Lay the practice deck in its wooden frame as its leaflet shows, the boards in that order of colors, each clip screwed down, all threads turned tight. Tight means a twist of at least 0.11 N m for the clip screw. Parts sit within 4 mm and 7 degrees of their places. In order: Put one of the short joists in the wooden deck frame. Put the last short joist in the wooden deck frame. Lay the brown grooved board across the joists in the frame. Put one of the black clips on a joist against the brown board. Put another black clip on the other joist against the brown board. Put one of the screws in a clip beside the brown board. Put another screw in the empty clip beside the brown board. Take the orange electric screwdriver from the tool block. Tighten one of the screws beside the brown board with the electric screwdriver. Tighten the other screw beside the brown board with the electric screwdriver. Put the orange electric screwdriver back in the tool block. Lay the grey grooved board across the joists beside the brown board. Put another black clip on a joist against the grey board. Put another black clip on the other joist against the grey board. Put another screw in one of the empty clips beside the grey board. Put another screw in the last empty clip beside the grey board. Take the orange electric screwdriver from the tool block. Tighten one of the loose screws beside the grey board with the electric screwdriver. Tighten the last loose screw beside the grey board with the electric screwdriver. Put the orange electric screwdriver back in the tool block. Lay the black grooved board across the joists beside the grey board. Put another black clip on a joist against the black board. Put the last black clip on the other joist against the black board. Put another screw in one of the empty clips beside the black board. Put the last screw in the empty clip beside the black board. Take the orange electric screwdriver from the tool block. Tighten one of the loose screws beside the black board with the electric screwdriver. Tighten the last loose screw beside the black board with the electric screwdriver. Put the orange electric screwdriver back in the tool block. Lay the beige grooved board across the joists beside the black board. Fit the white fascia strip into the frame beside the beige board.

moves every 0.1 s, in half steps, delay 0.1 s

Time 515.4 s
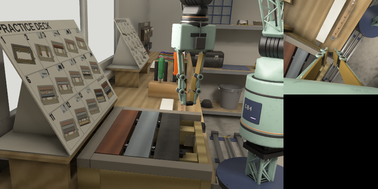C516 R538564468500600501600500507023e601401529

R500500465498554500500
R500500465498554501500
R499500467498554501500
R502502466498554500500
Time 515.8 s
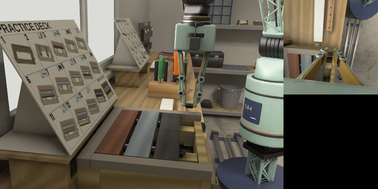C516 R538564461500600500596500471023e601404525

R502500466498554500500
R500500465500556500500
R499500467500556500500
R500500465498554501500
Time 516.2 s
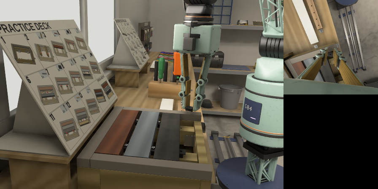C516 R538564454500600501575500434023e600407521

R502500466498554501500
R500500465498554501500
R499502467500554500500
R500500465500554500500
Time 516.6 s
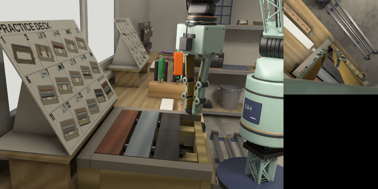C516 R538564446500600500542501409023e600409516

R500500465498554500500
R499504467498554501500
R500512473498550501500
R501520478498544500500
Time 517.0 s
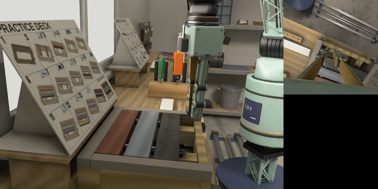C516 R538565439500600501501501400023e600413512

R499526487498526500500
R499528496
R500520500
R502512500
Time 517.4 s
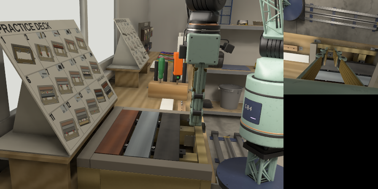C516 R538571437500600500485500401023e598416510

hold
R500502500500502500500
hold
hold
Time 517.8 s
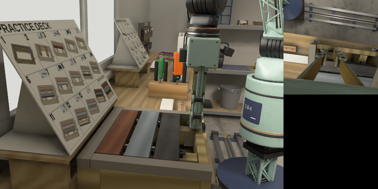C516 R538572437500600500484500401023e598416509

R496502501
R494504501
R487506501500498500500
R483506502
